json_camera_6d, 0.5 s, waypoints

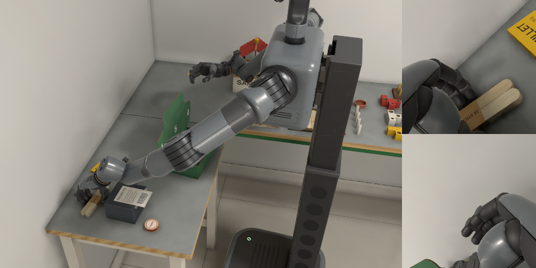R -8 -236 1800, -42 61 -67, -90 -34 26, 34, tips 17 21 124, 26 72 125, 6 72 124, -15 73 121. L -387 233 1574, 0 79 61, 93 22 -28, 48, tips 17 -16 123, 27 -80 125, 6 -81 125, -16 -81 121. Base. Camera 1152, -1 -80 -61
{"right": {"position": [-0.008, -0.236, 1.800], "rotation": [0.071, -0.716, -0.694, -0.903, -0.341, 0.260], "gripper": 0.034, "thumb": [0.017, 0.021, 0.124], "index": [0.026, 0.072, 0.125], "middle": [0.006, 0.072, 0.124], "ring": [-0.015, 0.073, 0.121]}, "left": {"position": [-0.387, 0.233, 1.574], "rotation": [0.359, -0.571, 0.739, 0.933, 0.219, -0.284], "gripper": 0.048, "thumb": [0.017, -0.016, 0.123], "index": [0.027, -0.080, 0.125], "middle": [0.006, -0.081, 0.125], "ring": [-0.016, -0.081, 0.121]}, "base": [0.000, 0.000, 0.000]}

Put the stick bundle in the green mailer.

{"right": {"position": [-0.009, -0.236, 1.800], "rotation": [0.070, -0.716, -0.694, -0.904, -0.340, 0.260], "gripper": 0.034, "thumb": [0.017, 0.021, 0.124], "index": [0.026, 0.072, 0.125], "middle": [0.006, 0.072, 0.124], "ring": [-0.015, 0.073, 0.121]}, "left": {"position": [-0.385, 0.232, 1.572], "rotation": [0.360, -0.570, 0.739, 0.933, 0.219, -0.285], "gripper": 0.038, "thumb": [0.017, -0.020, 0.124], "index": [0.026, -0.073, 0.125], "middle": [0.006, -0.073, 0.125], "ring": [-0.015, -0.073, 0.121]}, "base": [0.000, 0.000, 0.000]}
